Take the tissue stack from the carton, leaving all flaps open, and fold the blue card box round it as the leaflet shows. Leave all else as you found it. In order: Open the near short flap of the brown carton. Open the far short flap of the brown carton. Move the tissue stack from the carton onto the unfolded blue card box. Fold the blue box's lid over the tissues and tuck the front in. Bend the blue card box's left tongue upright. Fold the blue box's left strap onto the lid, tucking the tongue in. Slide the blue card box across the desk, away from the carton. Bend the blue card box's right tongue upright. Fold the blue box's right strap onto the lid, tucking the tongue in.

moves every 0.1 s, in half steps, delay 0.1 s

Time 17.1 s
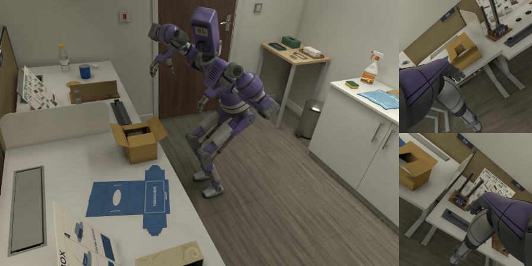C535 R466672638500600500408500461096t515488623i521606624m504606625r487607622e450638711 L530682569500600499592500539096t515512623i521394624m504394625r487393622e607685580

hold
R500496500 L500496500
R500488500e499494498 L500490500e492498495
R502478499e501486497 L500478500e488494492
R502468499e502474499 L500468500e488482492
R501460502e504466500 L503460501500500500500e488472492
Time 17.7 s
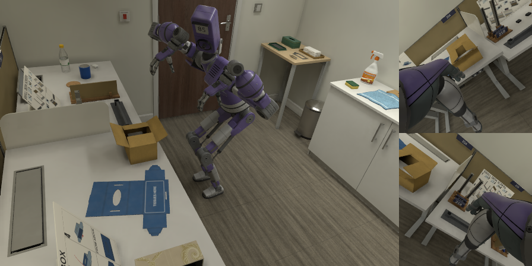C535 R466669638500600500408500461096t515488623i521606624m504606625r487607622e451636711 L530678569500600499592500539096t515512623i521394624m504394625r487393622e605684578

R501450502e505460502 L500450500e487466488
R500444500e507456502 L500444500e482460485
R500446500499500503500e510454503 L500446500e485458488
R500458500e506460504 L500458500e493464494
R500460500500500500500e505462502 L500460500e494466496
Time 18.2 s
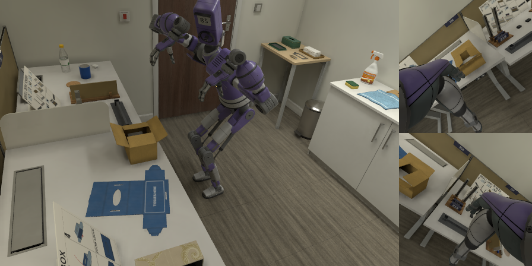C535 R467654638499600500408499461096t515488623i521606624m504606625r487607622e453623711 L531664569500600499592501539096t515512623i521394624m504394625r487393622e601672575

R500458500e505460502 L500458500e497464497
R500454500e506456504 L500456500e497460497
R500452500e508454505 L500452500499500503500e497458497
R500454500e508456505 L500454500e497460497
R501462502e506462504 L501462502500500500500e497464497
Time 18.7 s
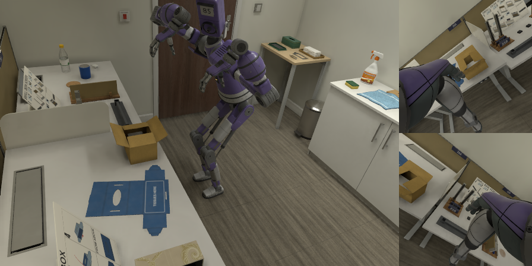C535 R467642638499600500408499461096t515488623i521606624m504606625r487607622e454613712 L531652569499600498592502539096t515512623i521394624m504394625r487393622e600664574

R500460500e508458504 L500460500e497462499
R502456499499500503500e510454505 L500456500e500456500
R502454499e511452507 L501456502e502456499
R501458502e512456508 L501458502e503458501
R501458502e512454508 L500458500e503458501
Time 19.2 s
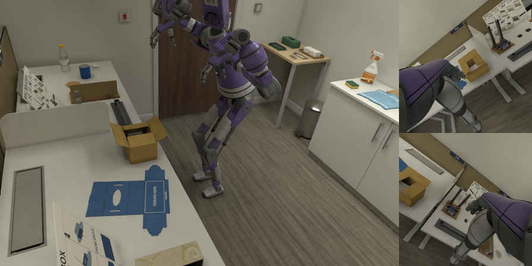C535 R467630638498600499408498461096t515488623i521606624m504606625r487607622e457602713 L531641569499600499592502539096t515512623i521394624m504394625r487393622e600652574

R500460500e514454508 L500458500e505458502
R499454498e519450510 L500454500e505454502
R498462501e519454510 L500462500e508456504
R497472499499500498500e519460512 L497470499e510460505
R497484499501500497500e514472510 L497482499e506472504
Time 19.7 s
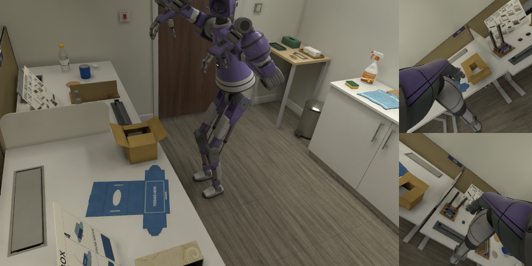C535 R467619638499600499408499461096t515488623i521606624m504606625r487607622e462586717 L531629569499600499592501539096t515512623i521394624m504394625r487393622e601638574

R497496499e508490504 L497494499501500497500e498488501
R497502499 L497500499e497498499
R497500499500500500500 Le497500499
hold
hold
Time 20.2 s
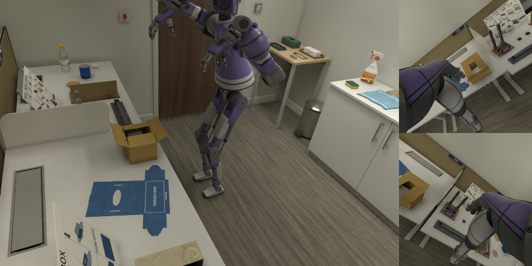C535 R466619638500600500408500461096t515488623i521606624m504606625r487607622e463586717 L530629569500600499592500539096t515512623i521394624m504394625r487393622e601636574

hold
hold
B500501500
B501503500
R502498499 B502505499
B502507499
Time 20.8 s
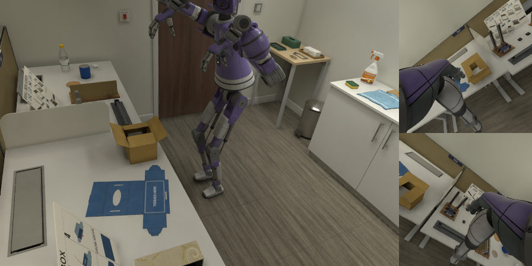C535 R466619637500600500408500461096t515488623i521606624m504606625r487607622e463586717 L530628569500600499592500539096t515512623i521394624m504394625r487393622e601636574

B502509499
B503511500
B503512499
B504514499
B504516499
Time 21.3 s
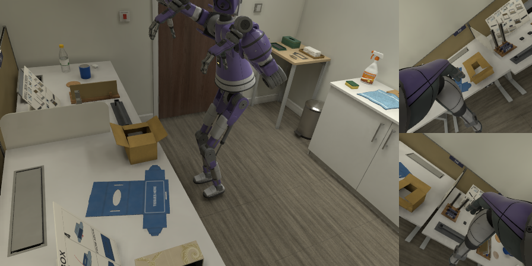C535 R467619632500600500408500461096t515488623i521606624m504606625r487607622e464586712 L531628563500600499592500539096t515512623i521394624m504394625r487393622e601636568

B505517499
B505519498
B506520498
B506522498
B506524498
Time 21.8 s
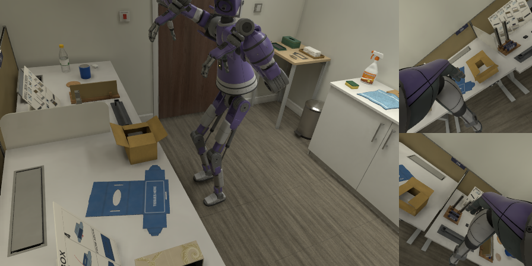C535 R468619623500600500408500462096t515488623i521606624m504606625r487607622e465586702 L531628554500600499593500538096t515512623i521394624m504394625r487393622e602636558

B507525498
B507526498
L499500498 B507527498
B508529497
B509531497
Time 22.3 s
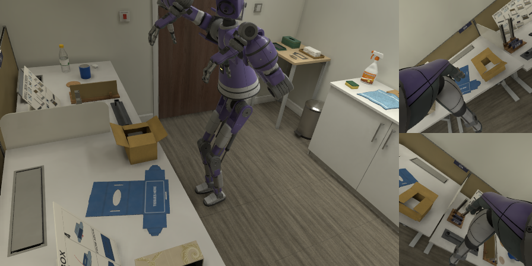C535 R469619608500600500407500463096t515488623i521606624m504606625r487607622e468586686 L532628538500600499593500537096t515512623i521394624m504394625r487393622e603636540

B509532497
B509532497
B509533497
B509535497
B510536497
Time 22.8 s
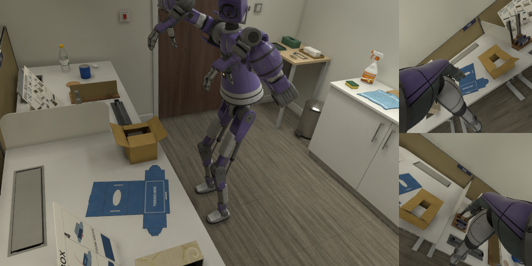C535 R470619593500600500407500464096t515488623i521606624m504606625r487607622e469586672 L533628522500600499593500536096t515512623i521394624m504394625r487393622e603636525

B510536497
B510537497
B510537497
B511539497
B511539497
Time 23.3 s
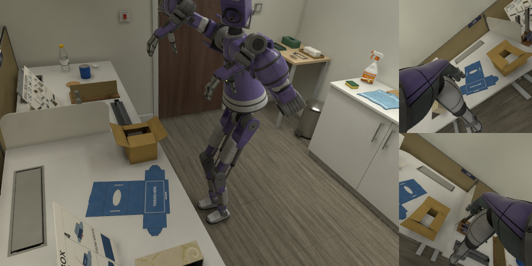C535 R472619573500600500406500465096t515488623i521606624m504606625r487607622e472586652 L533628502500600499594500535096t515512623i521394624m504394625r487393622e604636504

B511540497
B511540497
B511540496
B511541496
B511541497
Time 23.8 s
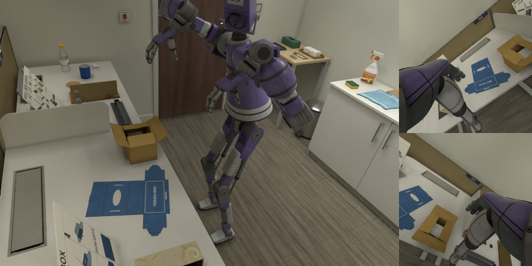C535 R474618550500600500406500466096t515488623i521606624m504606625r487607622e475586627 L534628477500600499594500534096t515512623i521394624m504394625r487393622e605636477

B511541497
B511541496
B511540496
B511540497
B512541497
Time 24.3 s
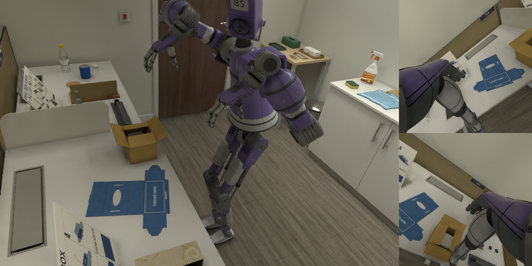C535 R475619530500600500406500467096t515488623i521606624m504606625r487607622e477586609 L534628457500600499595500533096t515512623i521394624m504394625r487393622e605636458

B512541497
B511540496
B510539496
B510538497
B510538497
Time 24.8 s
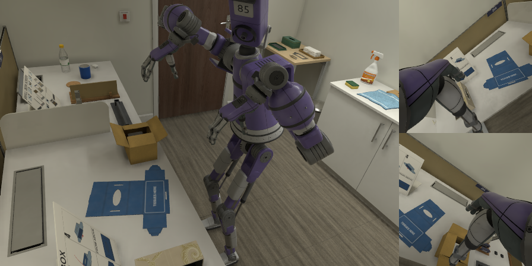C535 R476619506500600500405500468096t515488623i521606624m504606625r487607622e479586584 L534628432500600499595500531096t515512623i521394624m504394625r487393622e605636430

B511538497
B511537497
B510536497
B509536497
B509534497
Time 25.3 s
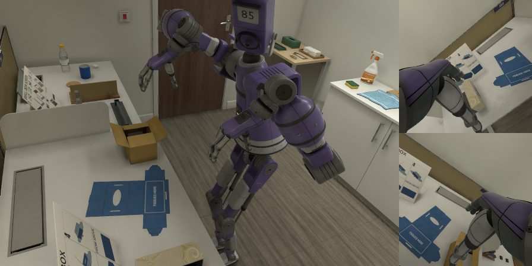C535 R476619486500600500405500470096t515488623i521606624m504606625r487607622e480586564 L533628412500600499595500530096t515512623i521394624m504394625r487393622e605636409

B509533497
B509532497
B509531497
B508530498
B508528498
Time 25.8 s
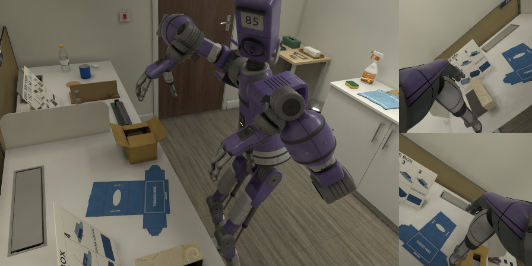C535 R476619469500600500404500471096t515488623i521606624m504606625r487607622e481585547 L533628394500600499596500529096t515512623i521394624m504394625r487393622e604636391

B508527498
B507526498
B506524498
B506523498
B506521498
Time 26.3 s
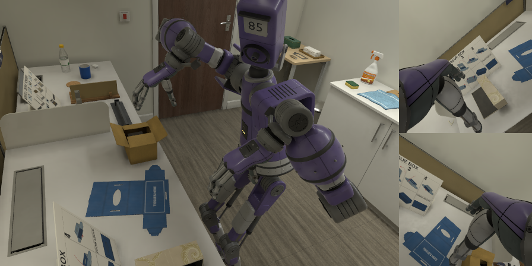C535 R476619456500600500404500471096t515488623i521606624m504606625r487607622e482586536 L533628381500600499596500529096t515512623i521394624m504394625r487393622e604636379

B505519498
B505518498
B505517499
B504515499
B503513499
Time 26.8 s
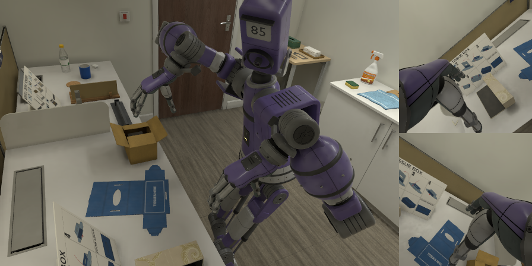C535 R476618445500600500404500472096t515488623i521606624m504606625r487607622e482585524 L532628369500600499596500528096t515512623i521394624m504394625r487393622e603636366

B503511499
B503510499
B502508499
B502506499
B501504500
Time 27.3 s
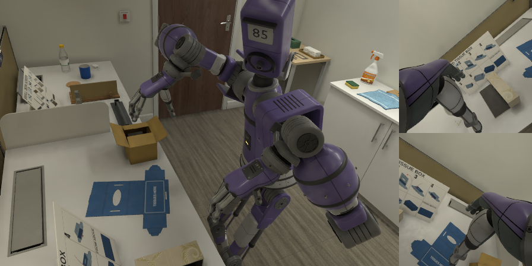C535 R476619440500600500404500472096t515488623i521606624m504606625r487607622e483585520 L532628364500600499596500528096t515512623i521394624m504394625r487393622e603636361

hold
hold
hold
hold
hold
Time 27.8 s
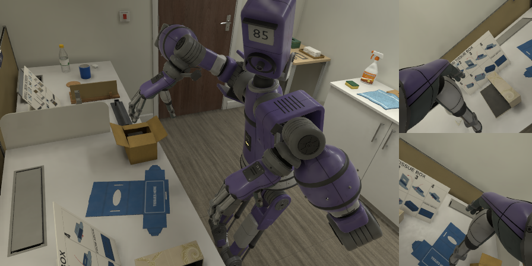C535 R477618440500600500404500472096t515488623i521606624m504606625r487607622e483585519 L532628363500600499596500528096t515512623i521394624m504394625r487393622e603636360

hold
hold
Ri501500500r500487501
Ri502500500m501500500r500460494
Rm502500500r502439468
Ri502500500m502500500r503448451
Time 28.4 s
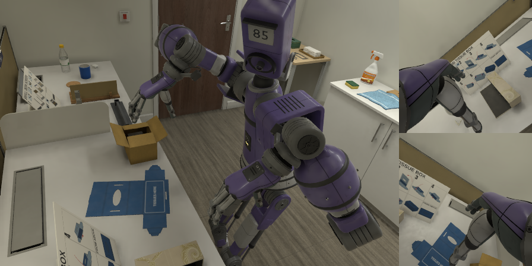C535 R476618440500600500404500472096t515488623i522605624m504606625r487579620e483585519 L532628363500600499596500528096t515512623i521394624m504394625r487393622e603636360

Rr503474452
hold
Rr500501490
Rr500500497
R500502500499500498500r500500499
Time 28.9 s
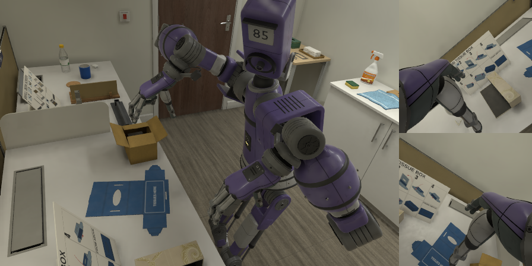C535 R476618439500600500404500472096t515488623i524605624m506606625r490540567e483585519 L532628363500600499596500528096t515512623i521394624m504394625r487393622e603636360

R504506499496500495500
R508512499493502486500e496506512
R514518497487506475500e494510517
R518522498481508466500e491516522
R526526495478510457500e489522534
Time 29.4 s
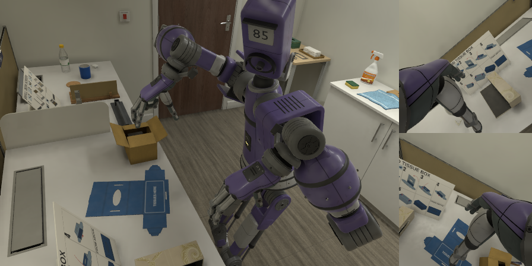C535 R479622439513599492404511475096t515488623i524605624m506606625r490540566e482587521 L532628363500600499596500528096t515512623i521394624m504394625r487393622e603636360

R534522494472516448500e490524536
R538518492469522439500e488530543
R540508494465526430500e489536551
R540494494464534420500e491540557
R533474492464542409500e495540562
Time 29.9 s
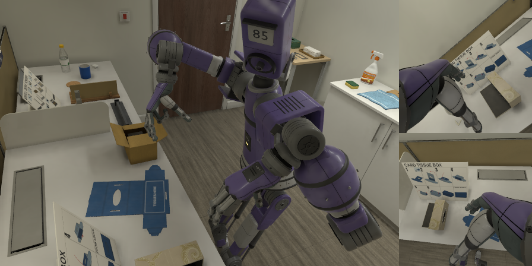C535 R491625435557571459419556482096t515488623i524605624m506606625r490540566e479595532 L532628363500600499596500528096t515512623i521394624m504394625r487393622e603636360

R519460495462548397500e499546566
R497444499464554390500e503550571
R469434507467560382500e510550573
R438434517471564376500e514550574
R405436531471568370500e524548576
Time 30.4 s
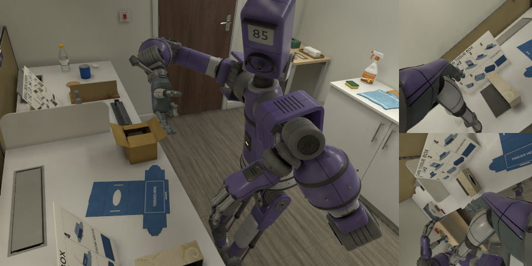C535 R487605434544476414506597476096t515488623i524605624m506606625r490540566e480609553 L532628363500600499596500528096t515512623i521394624m504394625r487393622e603636360

R375458548472568365500e528548575
R353480569473568363500e536542574
R337518590473570358500e540544573
R340546608472570361500e547534570
R352586625471568364500
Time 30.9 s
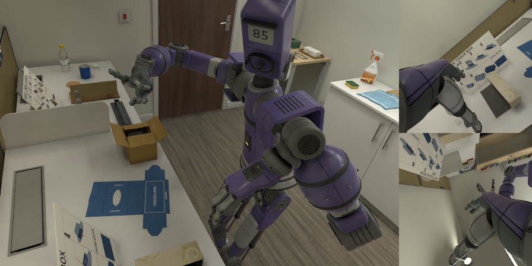C535 R448602452445461426565536433096t515488623i524605624m506606625r490540566e488618569 L532628363500600499596500528096t515512623i521394624m504394625r487393622e603636360

R375608640470570368500
R400636650471570370500
R435648654472570378500
R470650650474570388500
R501646642475568396500
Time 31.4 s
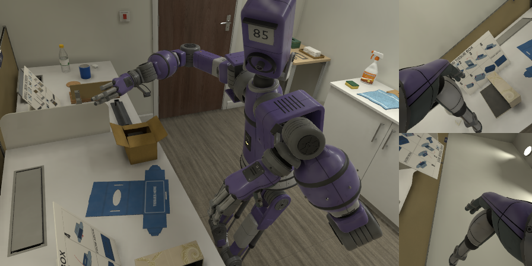C535 R420639493414546479501460408096t515488623i524605624m506606625r490540566e502623585 L532628363500600499596500528096t515512623i521394624m504394625r487393622e603636360

R528632628479564408500
R547618615482560417500
R556602601486556426500
R560582582490550438500
R561564567493542447500
